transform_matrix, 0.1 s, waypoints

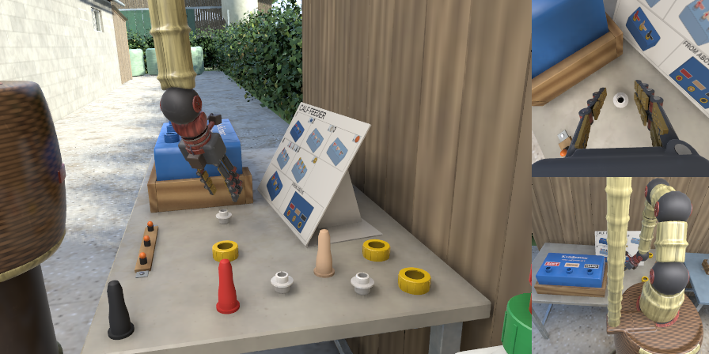R 549 96 850, 34 42 -84, 77 -64 0, 58. Camera 381 -933 1197, 25 92 -29, 96 -27 -4
matrix: 0.538 0.771 0.341 0.549 0.649 -0.637 0.416 0.096 0.537 -0.003 -0.843 0.850; gripper: 0.058

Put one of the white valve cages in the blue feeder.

matrix: 0.538 0.771 0.341 0.543 0.649 -0.637 0.415 0.091 0.537 -0.002 -0.844 0.809
